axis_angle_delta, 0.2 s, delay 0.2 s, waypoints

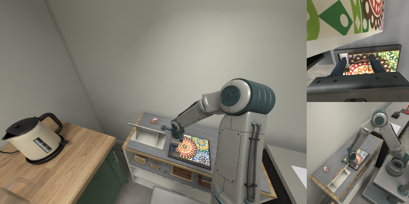R 438 152 855, 1 0 -100, 100 -3 1, 66. Base. Camera 6 174 1555, 75 22 -62, 28 -96 0

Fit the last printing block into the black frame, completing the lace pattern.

position: 0.1 0.0 1.2; rotation: -0.20 0.45 -0.87 0.8; gripper: 6.7
base: 0.0 0.0 0.0
